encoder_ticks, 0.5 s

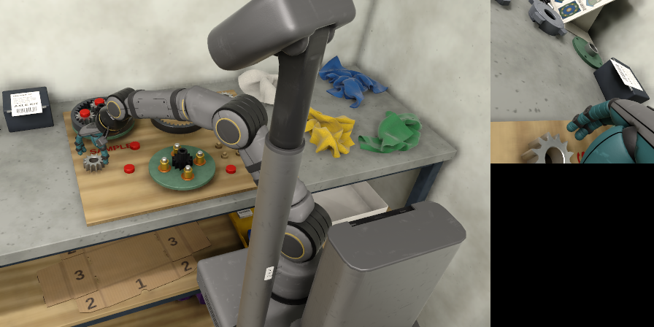R joints -35 34 1 78 3 32 -7, 515 360 46, 0 0 -100, 76 65 0, 65, tips 13 1 104, 20 78 106, 6 78 105. Torso joints 447. Base. Camera -464 419 814, 69 -35 -63, -38 -92 10
1647,2433,2064,2933,2087,2408,1974,65,13,1,104,20,78,106,6,78,105,447,0,0,2048

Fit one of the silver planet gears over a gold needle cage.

1649,2445,2068,2952,2089,2376,1969,65,13,2,104,20,78,106,6,77,105,447,0,0,2048
